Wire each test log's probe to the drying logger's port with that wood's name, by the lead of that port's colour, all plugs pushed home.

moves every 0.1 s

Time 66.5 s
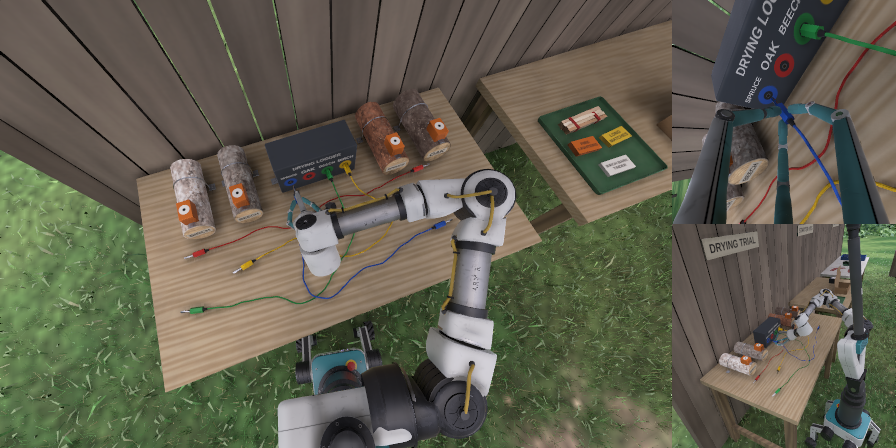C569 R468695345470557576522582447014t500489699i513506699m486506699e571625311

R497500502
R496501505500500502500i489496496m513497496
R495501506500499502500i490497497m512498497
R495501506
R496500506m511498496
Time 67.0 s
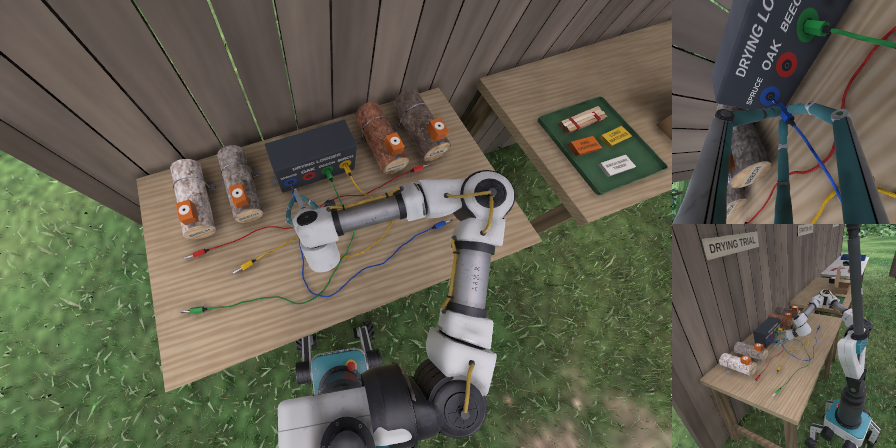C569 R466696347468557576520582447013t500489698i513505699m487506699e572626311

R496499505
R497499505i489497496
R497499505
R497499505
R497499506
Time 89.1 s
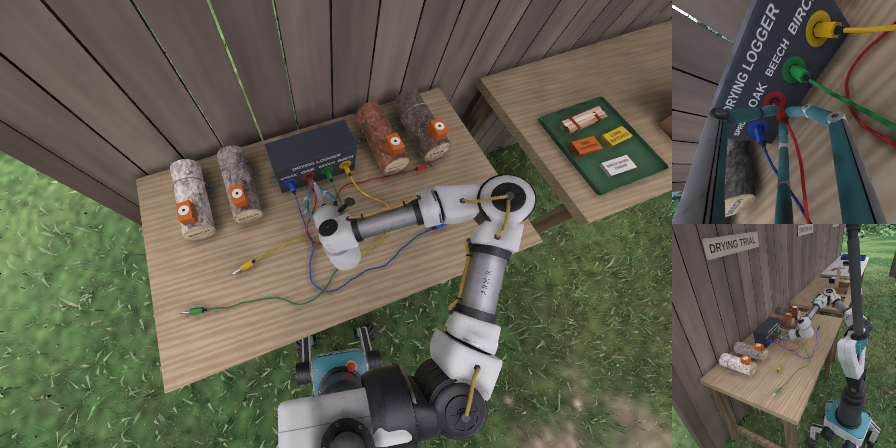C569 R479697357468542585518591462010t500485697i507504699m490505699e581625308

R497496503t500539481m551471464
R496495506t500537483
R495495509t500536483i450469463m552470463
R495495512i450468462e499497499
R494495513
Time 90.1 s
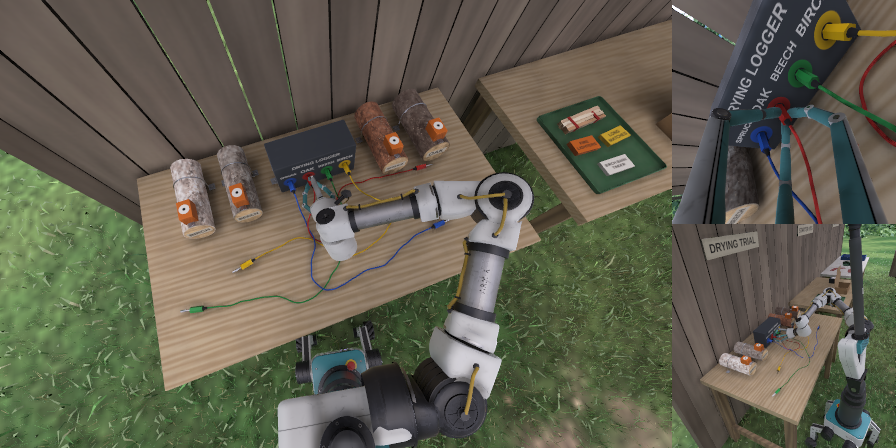C569 R477697363468543584518590461009t500490695i507508699m491509698e578625309

hold
R495496509
hold
R496497506t500532485m549467465
R498497503
R499498499t500531485i452467465m548467466
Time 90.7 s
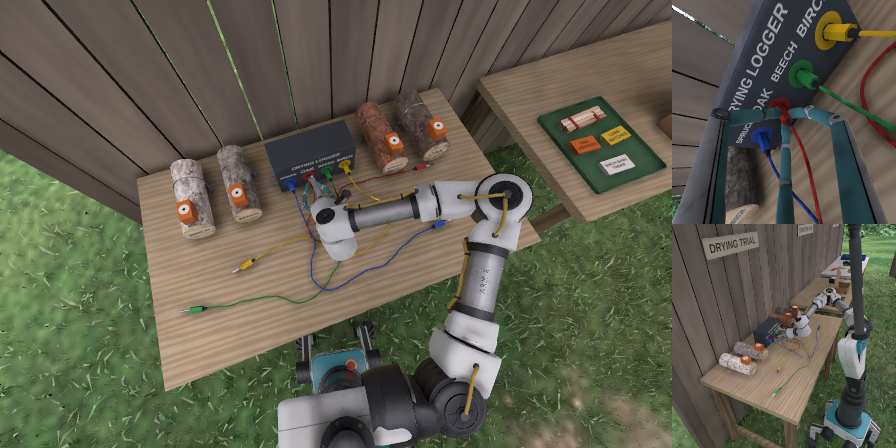C569 R477697363468543585518590461009t500491694i507509699m491509699e578625309

R499498497
R500498496t500517493i473483486m527483486
Rt500501500i500501500m500501500
Rt500500499m500501500
Rt500500499i501501500m499501500
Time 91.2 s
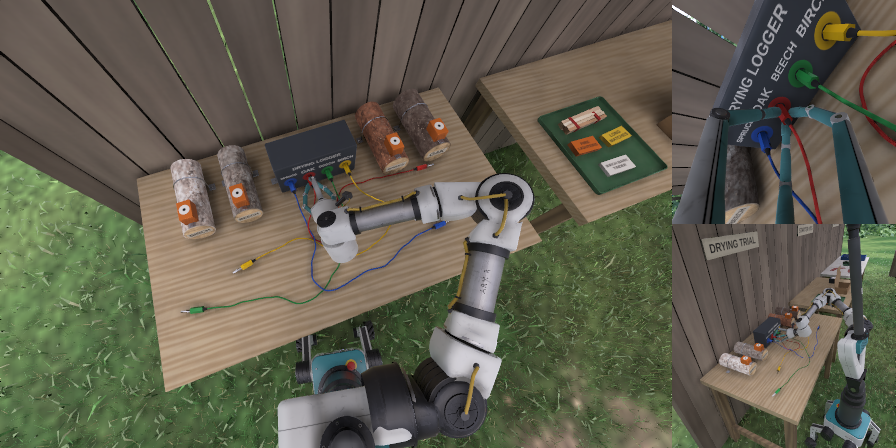C569 R478697362468542585518591462014t500489695i509510700m489511699e580625308

Rt500499500i500500499m499500500
Ri500500499
R500497497t500494502i505502500m495502500
R501493494t500490503i510503500m494502500
R504486490t500491503i509502500m494501500e508490495
R510479486499500500500t500495502i505500500m497499500e515485490
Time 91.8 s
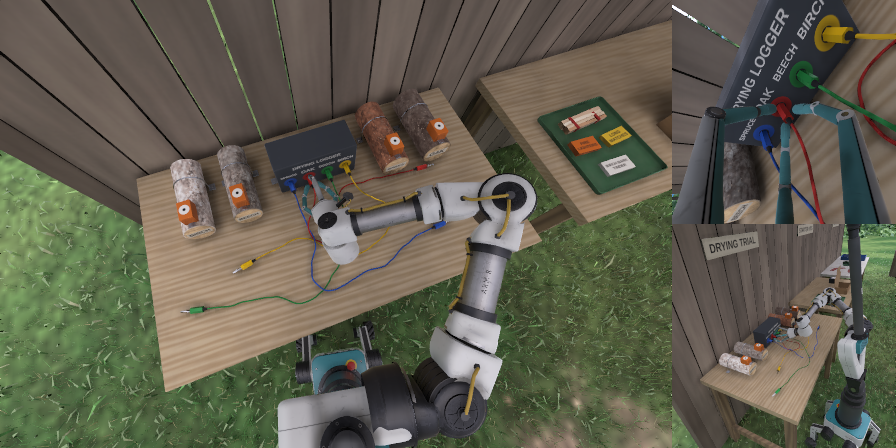C569 R479695360468542585518591462030t500479698i518512699m482512700e581624308

R521474485495500498500t500499501m498499500e527478481
R535472486490500496500t500500501e544475472
R548472490486500495500e557478461
R559475494482500493500e566485453
R566476499479501493500e567493449
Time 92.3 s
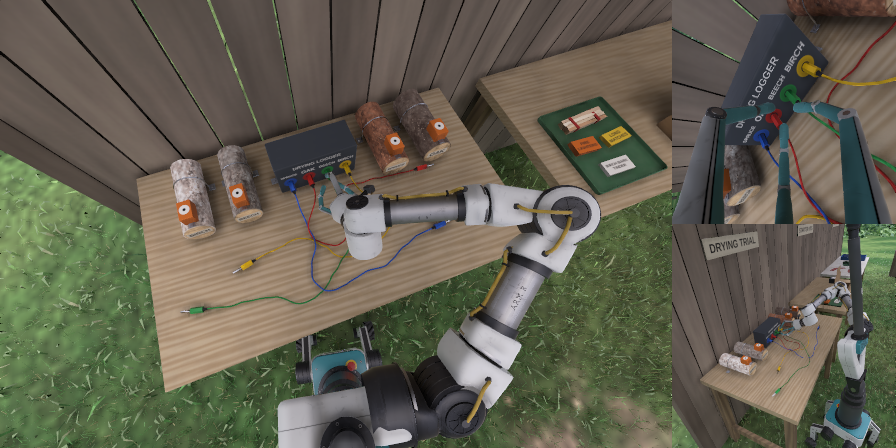C569 R496685355472556578523583449032t500478699i519512699m481511700e600614294

R568477501478500493500
R567480505478500493500
R567483511478500493500
R567486515479500492500e525513478
R567487518479500492500
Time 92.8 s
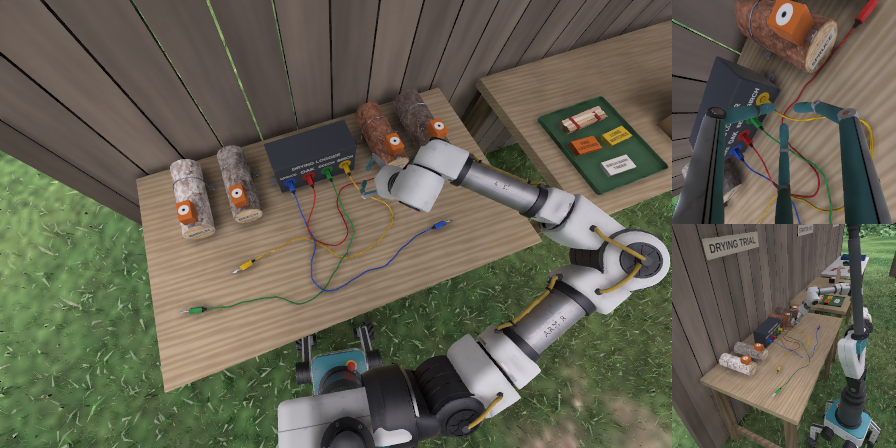C569 R526678357480581555530559425032t500478699i519512699m481511700e620617277

R566488519480500492500
R566488520480500493500
R566489520480500493500e496500505
R566490520480500493500
R558495520481500492500
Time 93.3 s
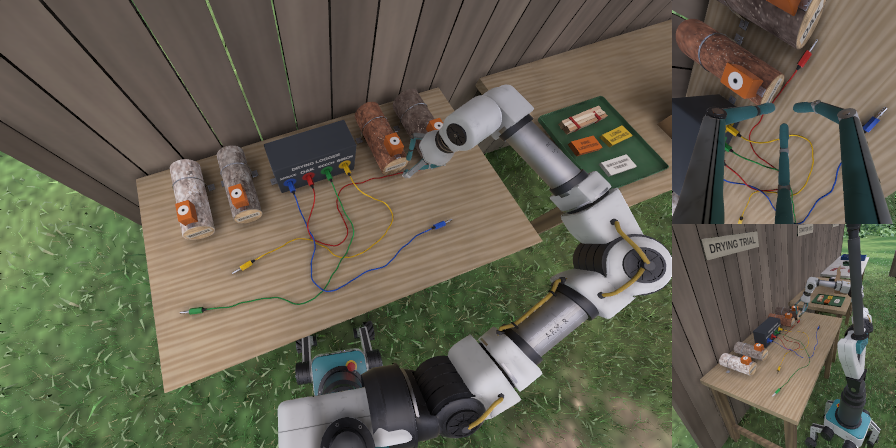C569 R557675364489596527535529411032t500478699i519512699m481511700e621618277

R546503520484500493500
R530515520487500494500
R514526520490500495500
R501533519492500496500
R494536518494500497500
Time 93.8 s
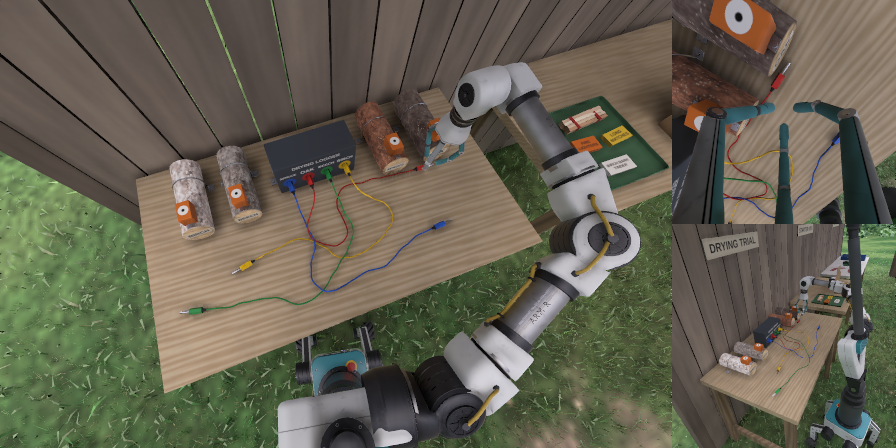C569 R570683372497600506537507407032t500478699i519512699m481511700e611619287

R493531514496501498500
R495523510498501498500
R497513505499500499500
R498505502
hold
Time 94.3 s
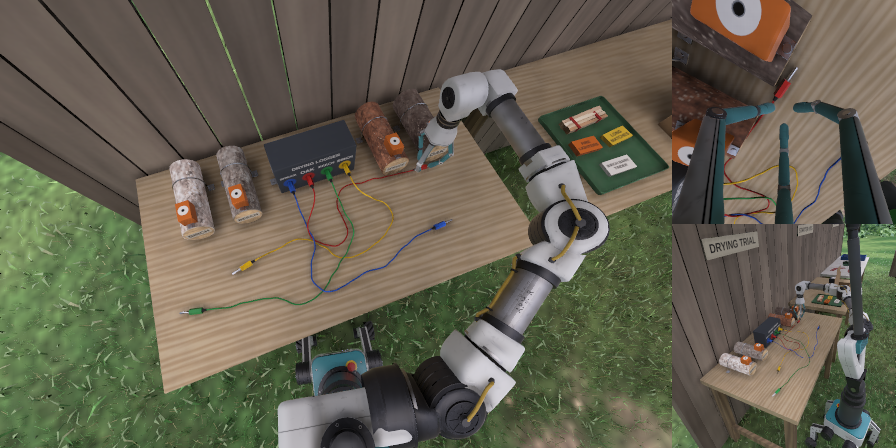C569 R569693376499600501537502407032t500478699i519512699m481511700e606622293

hold
hold
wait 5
R499505500
R498513502499500499500e493505507
R497523504e492509509
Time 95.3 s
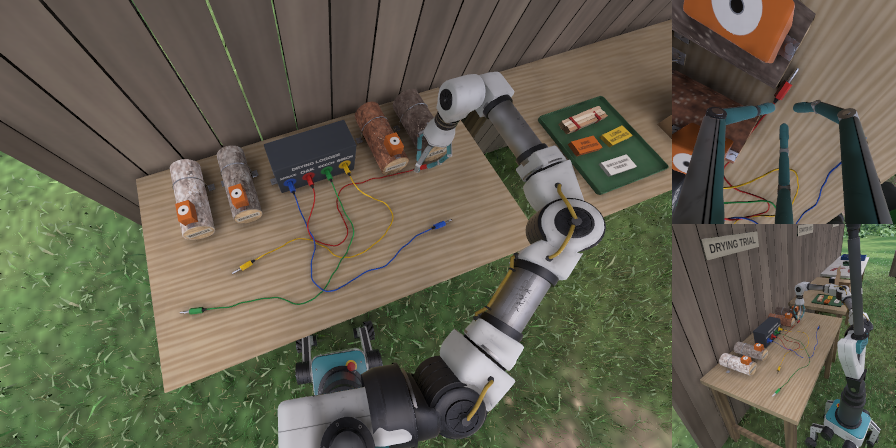C569 R568696378499600501536501407032t500478699i519512699m481511700e605623294

R496528505499501499500e491512511
R497527504e493513510
R498522502
R499516499500500500500
R500512496
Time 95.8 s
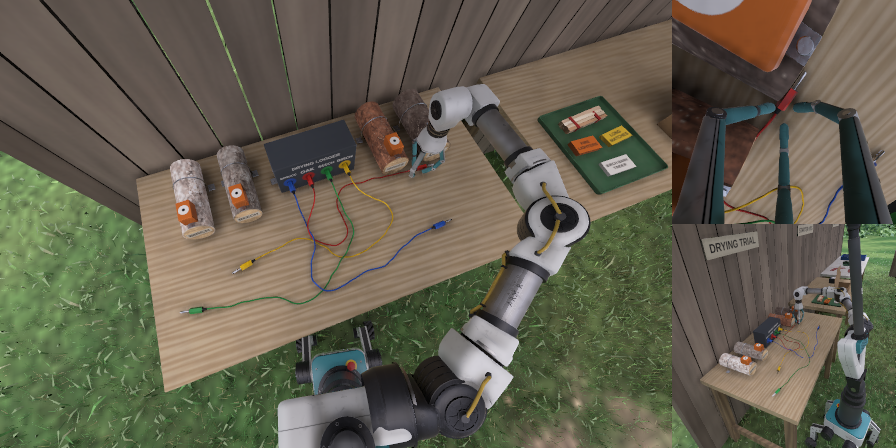C569 R568707379500600500536500407032t500478699i519512699m481511700e603627297

R501507492
R503502488
R505499482
R507499479
R508499477
